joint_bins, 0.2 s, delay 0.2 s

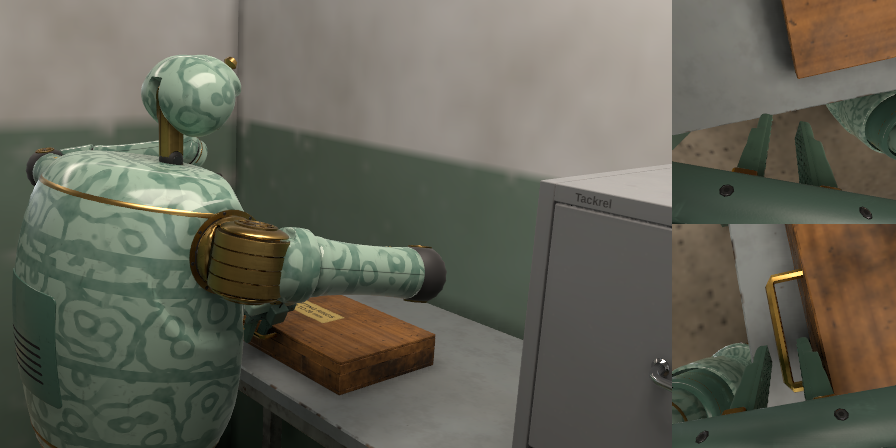R joints 89 9 -100 115 80 -65 39, 333 124 894, 4 51 -86, 100 1 6, 26. L joints 110 94 -91 127 137 -121 50, 340 421 1009, 1 0 -100, -42 -91 0, 24. Torso joints 292. Base. Camera -494 -1115 1474, 62 75 -23, 78 -63 5

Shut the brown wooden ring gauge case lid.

135 134 131 135 132 125 131 60 128 128 128 128 128 128 128 56 128 128 128 128
